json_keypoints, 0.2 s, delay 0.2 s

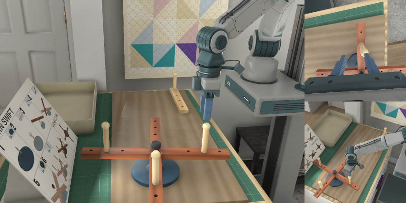R 448 409 1020, 1 2 -100, 10 99 2, 46. Base. Camera 734 1203 1418, -14 -91 -40, -99 14 1
{"arm": {"points": [447.0, 406.7, 1139.6, 444.4, 375.9, 1019.0, 451.2, 441.9, 1020.3]}, "base": [0.0, 0.0, 0.000]}

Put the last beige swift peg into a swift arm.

{"arm": {"points": [439.1, 309.0, 1137.9, 439.5, 277.9, 1017.4, 440.4, 344.3, 1018.5]}}
